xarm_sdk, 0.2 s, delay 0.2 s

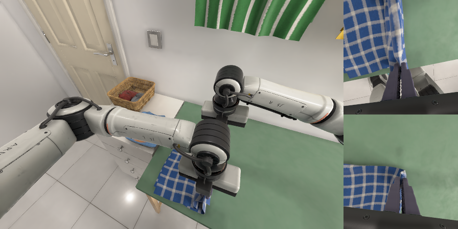R 442 -190 930, 6 -20 -98, -42 -89 16, 5. L 255 -103 902, -7 -14 -99, -40 -90 16, 4. Base. Head 0 45. Camera 151 0 1343, 71 0 -71, 0 -100 0
right.set_servo_cartesian([442.0, -190.3, 930.3, 170.9, -8.2, -24.2])
right.set_gripper_position(34)
left.set_servo_cartesian([254.9, -102.9, 901.9, 171.1, 0.3, -24.0])
left.set_gripper_position(27)
base.move(0.0, 0.0, 0.0)
head.move(0.1, 44.9)

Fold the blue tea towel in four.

right.set_servo_cartesian([446.5, -179.3, 927.2, 169.9, -8.6, -24.1])
right.set_gripper_position(16)
left.set_servo_cartesian([258.9, -94.5, 899.9, 169.9, 0.3, -24.0])
left.set_gripper_position(8)
